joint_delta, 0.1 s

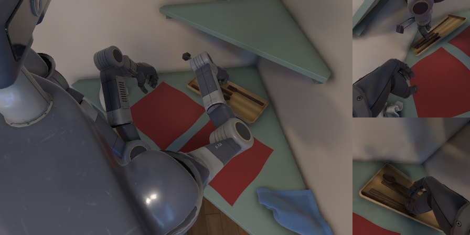R joints -5 63 -63 52 22 -71 59, 642 40 64, 0 0 -100, 100 -7 0, 17, tips 15 31 125, 23 63 125, 6 63 126, -10 40 66, -21 39 60. L joints -67 47 80 132 -30 -98 -42, 400 192 153, 0 0 -100, -100 0 0, 24, tips 15 -28 125, 21 -67 125, 4 -66 125, -12 -67 122, -28 -69 109. Torso joints 554. Base. Camera 30 -307 776, 42 41 -81, 65 -76 -5

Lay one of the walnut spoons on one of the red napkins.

R464511507430503539496501t500500500i500500500m500500500r500500500l500500500 L500500500500500500500499t500500500i500500500m500500500r500500500l500501500 B500500500
